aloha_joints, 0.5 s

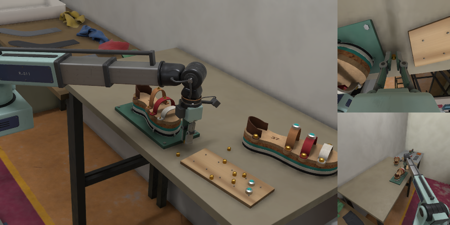R joints 54 99 149 149 0 -99 -44, 489 -608 40, 0 1 -100, -17 -98 -1, 12. Torso joints 701. Base. Camera -331 -1505 795, 56 68 -48, 80 -60 7
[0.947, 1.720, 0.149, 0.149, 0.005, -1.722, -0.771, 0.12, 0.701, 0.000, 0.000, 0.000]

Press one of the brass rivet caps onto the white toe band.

[0.865, 1.839, 0.146, 0.146, 0.004, -1.840, -0.784, 0.00, 0.701, 0.000, 0.000, 0.000]
